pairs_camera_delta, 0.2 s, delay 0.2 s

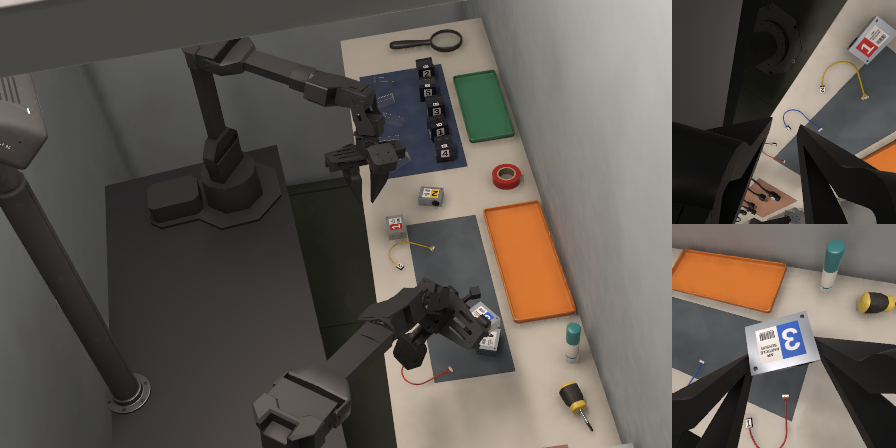R 242 168 1582, 59 23 77, 58 54 -61, 49. L 59 -49 1754, 5 88 47, 94 -20 27, 22. Camera 1449, -14 -67 -73

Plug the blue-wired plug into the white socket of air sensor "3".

R: position x=+1 y=+1 z=-3 rotation rx=+0.1 ry=+0.0 rz=+0.0 grip=-10 | L: position x=+37 y=+38 z=+0 rotation rx=+9.7 ry=+36.6 rz=+22.3
